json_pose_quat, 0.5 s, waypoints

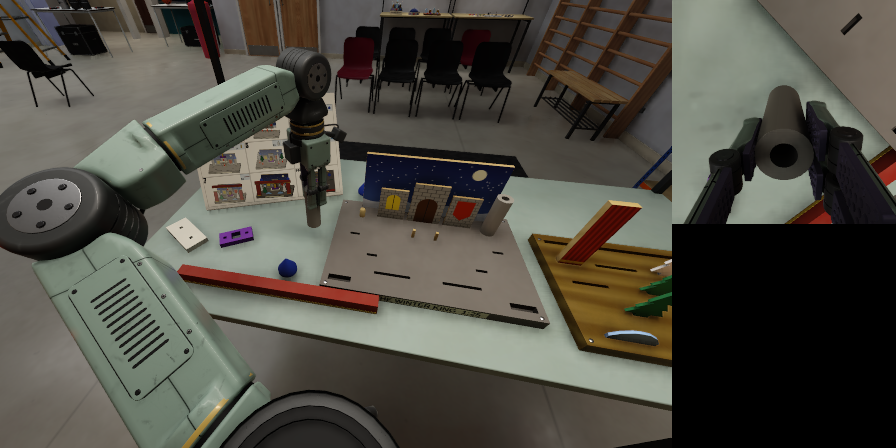R 711 -77 109, -1 1 -100, -94 -35 0, 31. Base. Camera 237 -19 468, 70 -17 -69, -23 -97 0
{"arm": {"position": [0.711, -0.077, 0.109], "rotation": [0.002, -0.821, 0.572, 0.005], "gripper": 0.031}, "base": [0.000, 0.000, 0.000]}

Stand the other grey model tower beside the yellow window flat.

{"arm": {"position": [0.729, -0.193, 0.130], "rotation": [0.001, -0.822, 0.569, 0.000], "gripper": 0.000}, "base": [0.000, 0.001, 0.000]}
